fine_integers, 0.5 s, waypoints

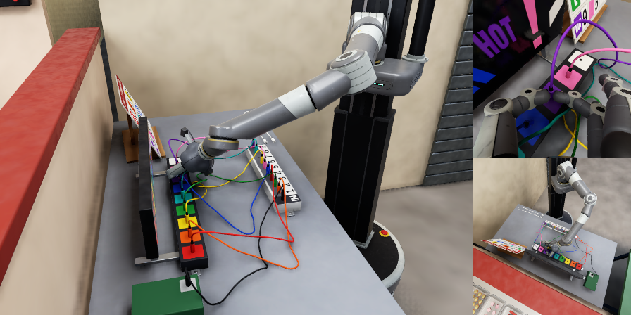R 630 -405 861, -8 -73 -68, -99 15 -4, 4, tips 0 -16 159, 30 95 176, 0 11 161, -30 95 176. Base. Camera 1479 369 1535, -74 -47 -48, -53 85 -1
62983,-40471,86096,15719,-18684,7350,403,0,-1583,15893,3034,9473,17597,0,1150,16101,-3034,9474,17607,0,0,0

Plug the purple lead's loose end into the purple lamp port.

63021,-40156,85331,15699,-18603,7308,0,0,465,14488,3034,9431,17578,0,-1899,13758,-3034,9285,17691,11,-1,8
